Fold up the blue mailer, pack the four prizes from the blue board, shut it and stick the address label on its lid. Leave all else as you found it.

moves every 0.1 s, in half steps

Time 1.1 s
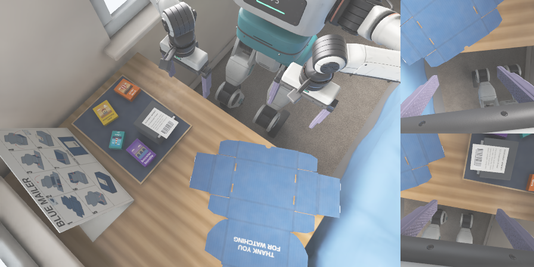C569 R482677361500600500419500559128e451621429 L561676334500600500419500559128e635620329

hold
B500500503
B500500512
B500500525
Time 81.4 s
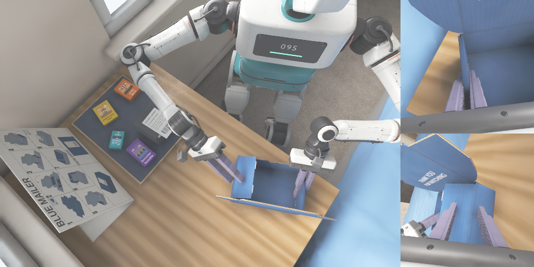C569 R521712289563554445441580511046e435678389 L575729279489578439402502520009e657680324

R508508498505504534500
R508510498503504536500
R506512498503504536500
R506514498505504536500
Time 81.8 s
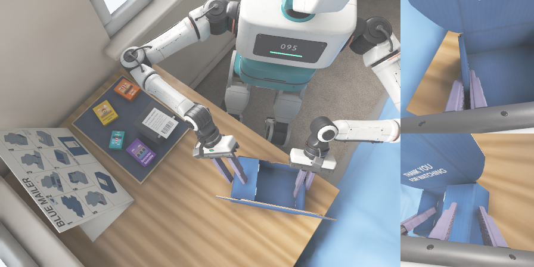C569 R522713289545570444422561515046e438673380 L575729279489578439402502520009e657680324

R504514498505504538500
R504516500503504538500
R502516498503502536500
R502518500505502536500
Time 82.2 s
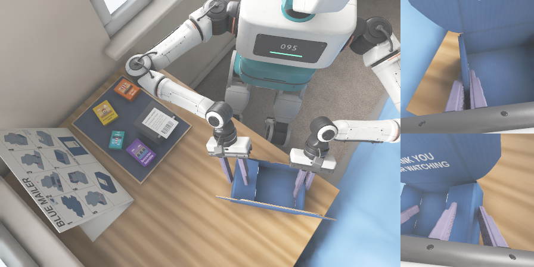C569 R523716289525579444410541517046e445669369 L575729279489578439402502519009e657680324

R500518500503502538500
R500520498503502538500
R498524498503502538500
R496528500499502536500
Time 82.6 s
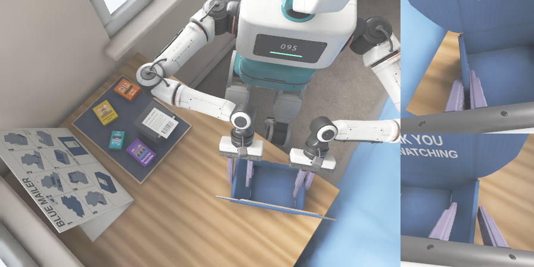C569 R523719289501584445403513519046e455665358 L575729279489578439402502519009e657680324

R494534502495502530500e541494467
R492538500492502518500e522504484
R490540502492500508500e500514500
R486528504494500502500
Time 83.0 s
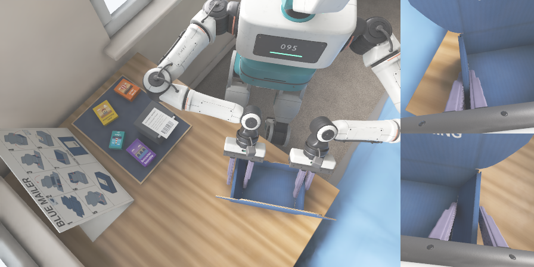C569 R521728289488579440402500520046e460666354 L575729279489578439402502520009e657681324

R486508502498500500474
R490500502500500502500
R492498500502500504500
hold
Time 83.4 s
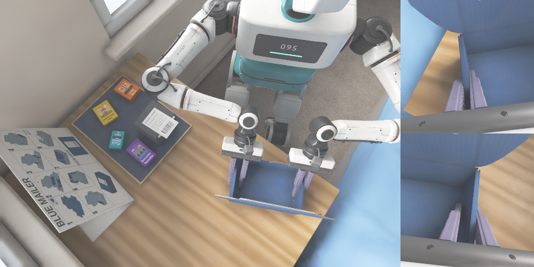C569 R520728290488579440402499519023e458666355 L574729279488578439402501520009e657681324

R492502500500502504490
R494502500500502504490
R496502498502502504491
R498502498
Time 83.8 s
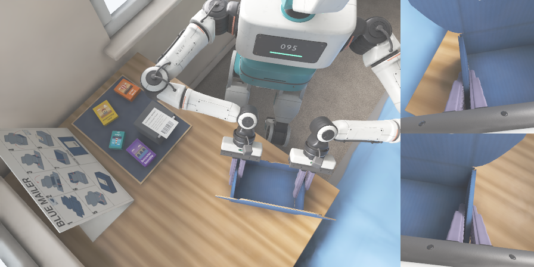C569 R519728290487579439402499519011e458666356 L574729279489578439402501520009e657681324

R500502500502502502496
hold
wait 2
L500502500500500498521
hold
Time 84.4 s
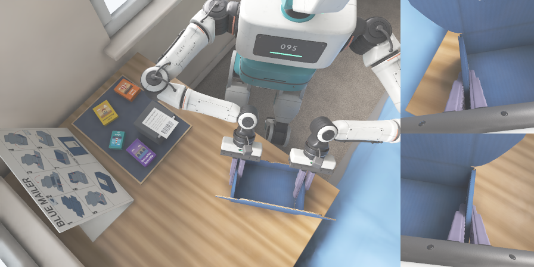C569 R519729290487579440402499520009e458666356 L575729279489578439402502520009e657680324

hold
hold
L500498498500498500500
hold
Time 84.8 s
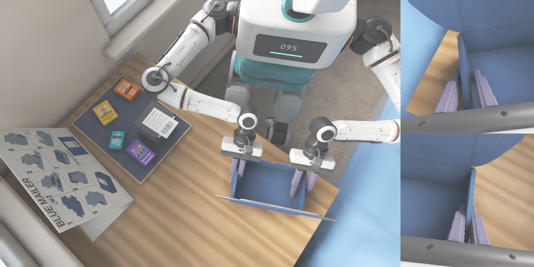C569 R520728290487579440402499520009e458666356 L575729279489579439402502519030e657681324

R498500500500500502500 L500482504500500500500
L502454510
L500436510506500500500
L498432502516500502500
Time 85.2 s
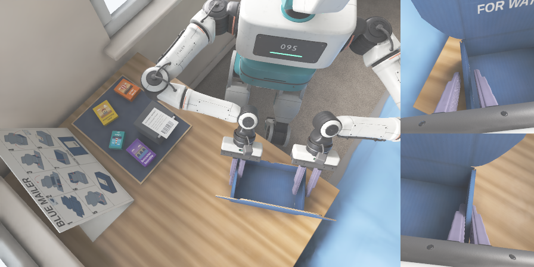C569 R519728290487579440402499520009e458666356 L575720280489580440402501519030e656676323

L490436494526502504500
L482448488532502503500
L472460488534504505500
L460470493534506509500
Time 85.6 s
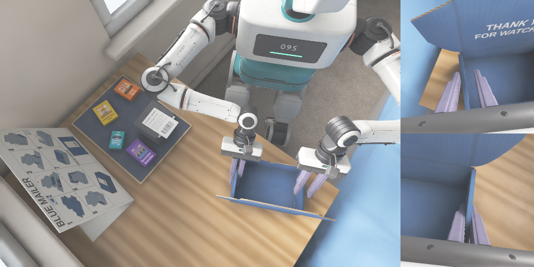C569 R519728290487579440402499520009e458666356 L571708278485591460402493521030e651669319

L446480501532508511495
L430488507530510511500
L416494511526508510500
L404500516522504510500
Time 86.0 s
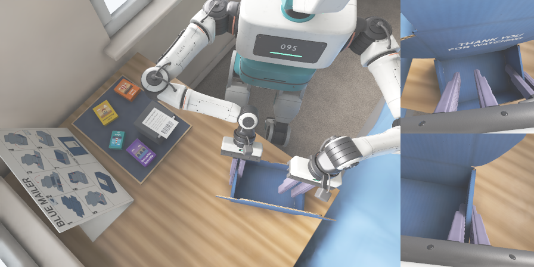C569 R519728290487579440402499520009e458666356 L558705279476595482405481524030e638667315

L400504520516502510500
L400506520512502508495
L404508520510500508500
L414512520508500506495
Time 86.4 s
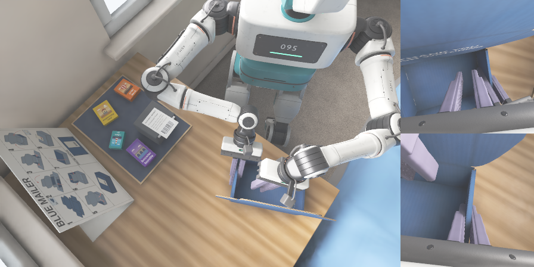C569 R519728290487579440402499520009e458666356 L533706284470595496407471522020e619666314

L428516515504500504500
L438520513500500502495
R500502500 L456524509
R500504500 L480526504500500500497
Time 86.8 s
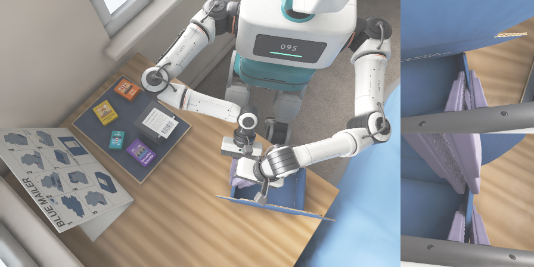C569 R519728290487579440402499520009e458666356 L520711286469595498407470522010e608667316

R500506500 L496528500
R500508500 L500530500500500502497
R500512500 L502532500
R500514498 L500544500
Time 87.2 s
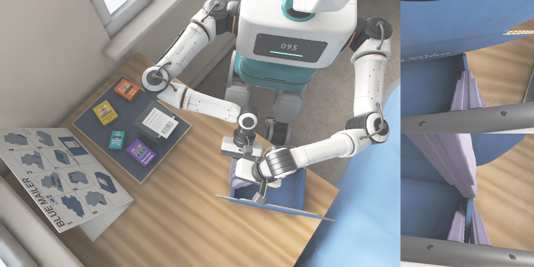C569 R519729290487579440402499520010e458667356 L519714286467594498408468522000e609669316

L500548500
L498548500
L500548500
hold
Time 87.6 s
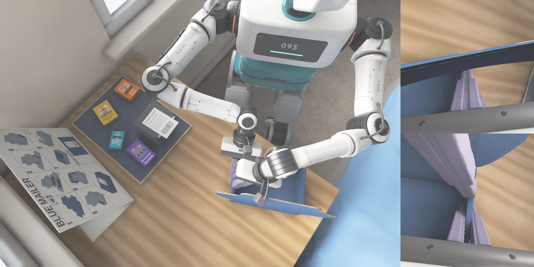C569 R519729290487579440402499520010e458667356 L519714286466594498408467522000e609670316

R500506498
R500500498
R500496498
L500548500
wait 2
L500530500
L502510500
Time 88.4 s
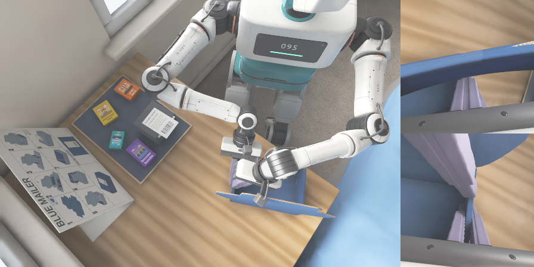C569 R519729290487579439402499520010e458667356 L519714286466594498408467522000e609670316

L514484498498498492500e498490500
R500494500 L534460495496498490500
R500498502 L562456493496500486500
L590474488496498478500
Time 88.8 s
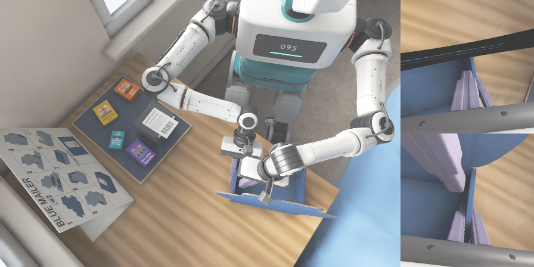C569 R519728290486579440402498520010e458666355 L527708286474596497406475522000e611665315

L602492486494498472500
L606498488493498468500
L606500488493496466500e538462497
L604502486493496466500e538448499
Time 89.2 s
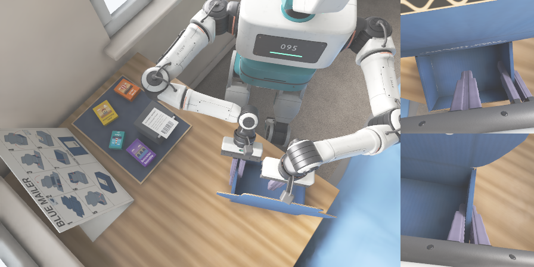C569 R519728290486579440402498520010e458666355 L547706283493599492402495520000e621659314

L598506486493498470500e542446503
L590510488496498474500e538452505
L576514491498498480500e532468505
L558520491498500488500e530490503
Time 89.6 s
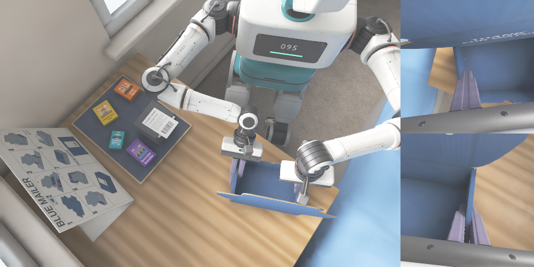C569 R519728290486579440402498520010e458666355 L568708281515598488403517518000e630649315

L532526493500500494500
L510528498
L500530500
L500530500
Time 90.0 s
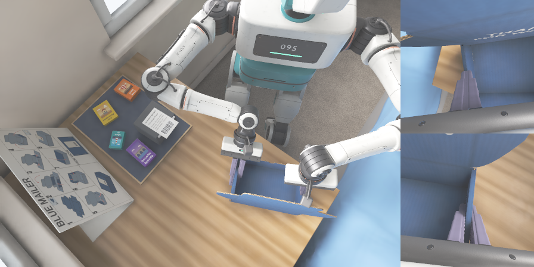C569 R519728290486579440402498520010e458666355 L574713280519597487404521518000e632651315

L500538500
L500548500
L502548500
hold
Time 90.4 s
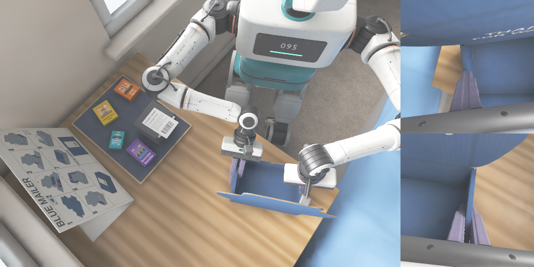C569 R519728290486579440402498520010e458666355 L574714280519597486404521518000e632652315

hold
hold
hold
L502552500
L502556500
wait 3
L502552500
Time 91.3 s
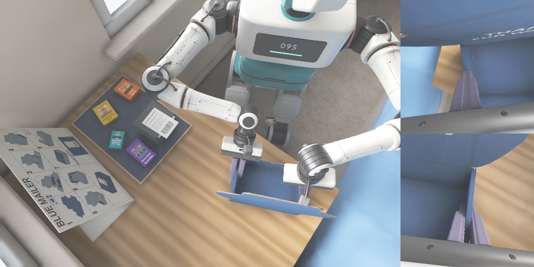C569 R519728290486579440402499520010e458666355 L574714280520597486404522518000e631652315

L502532500
L502508498500500504532
L502490498492500508500
L502476496484502512500
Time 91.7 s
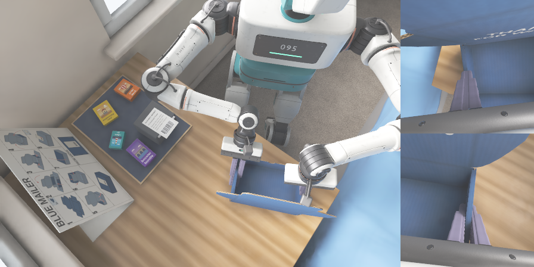C569 R519729290486579440402498520010e458667356 L575713280518597485404520517000e633651315

L500478496478504518500
L500490496474504520500
L500500496474504520500
L498502496474504520500
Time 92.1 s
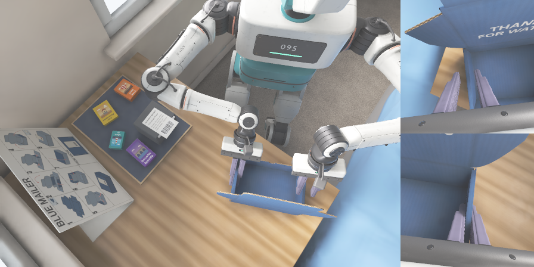C569 R519728290486579440402498520010e458666355 L575710279505595469402511518032e646651318

L500502496472506520500
L500506496474506520500
L500526498480502514500
L500546500486500506500
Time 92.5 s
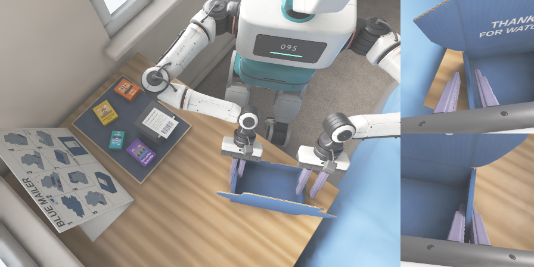C569 R519728290486579440402498520010e458666355 L575713279490586449402500520032e656655321

L500554500488500502500
L500554500490500502500
L500556500490500502500
L500552500490500502500
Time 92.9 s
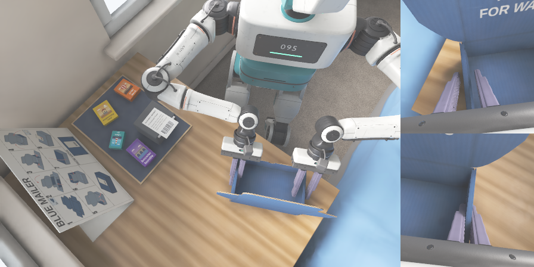C569 R519728290486579440402498520010e458666355 L575725278488581442402500520032e657662322

L500532500492500502500
hold
hold
hold
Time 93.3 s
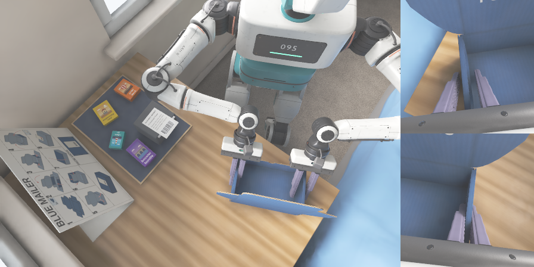C569 R519728290486579440402498520010e458666355 L575729279487578439402500520032e657665322

B499500499
B495500489
B487500472
L498498502 B479501455
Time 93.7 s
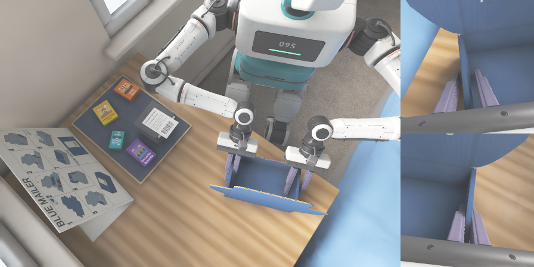C569 R513729296483579441403498526010e457666362 L567729282484579440403500526032e654665321

R496498504 B475501446
R498500502 L498500502 B475501447
B479501456
B487501471
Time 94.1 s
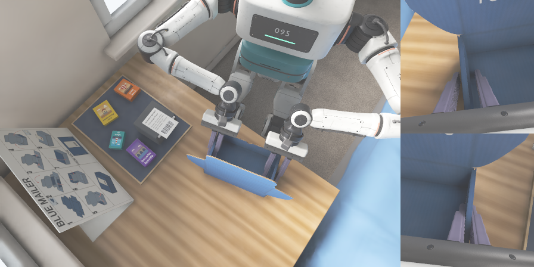C569 R499728314475579443408498539010e452666391 L551729293476578443408500539032e641665319

R502500498 L502502498
R502502496 L504502496
hold
hold
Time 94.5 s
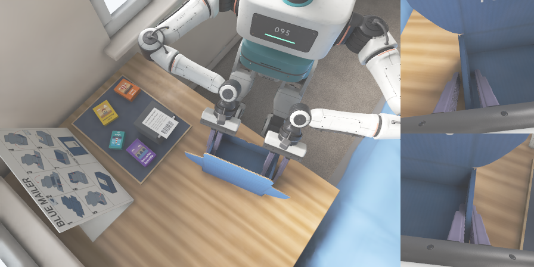C569 R498729316474579444408498540010e452666394 L550729293475578443409500540032e640665318

hold
hold
R500500500500500500521
hold
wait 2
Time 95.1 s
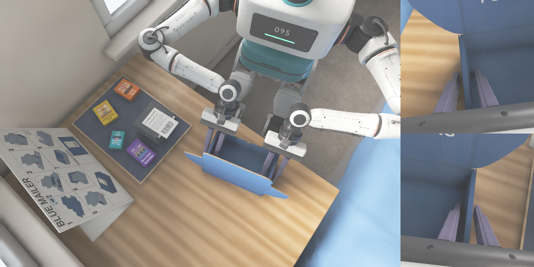C569 R498729316474579444408498540028e452666394 L550729294475578443409500540032e640665318

hold
hold
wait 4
R502490502 L502492502
R504462508 L504464508
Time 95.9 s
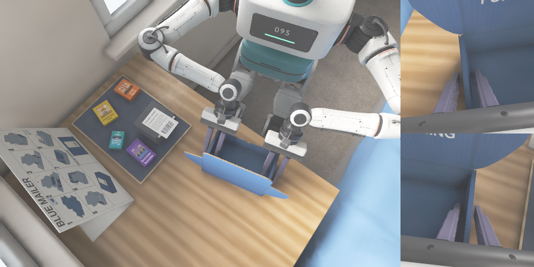C569 R498727317474579444408498540031e452666394 L550727294475579443409500540032e640665318

R504436512504500498500 L506436510504500498500
R500426506512500494500 L506426504512500494500
R492428498520502490500 L506428496520500492497
R480436502524510484500 L516432488528500490500
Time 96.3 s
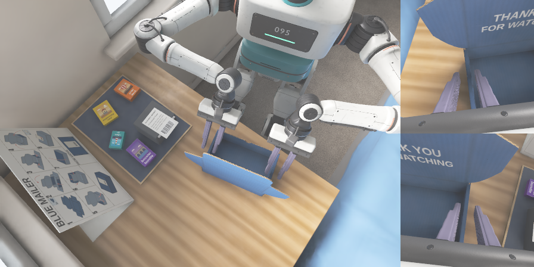C569 R497711318478586453409499542031e452657394 L551711294478585453409499541032e641656319

R472448514522516482540 L534438483534502491500
R465466531514526486540 L560446485534504497500
R461480541506532488540 L580452489530506503500
R463484543502536490540 L588454490528506508471
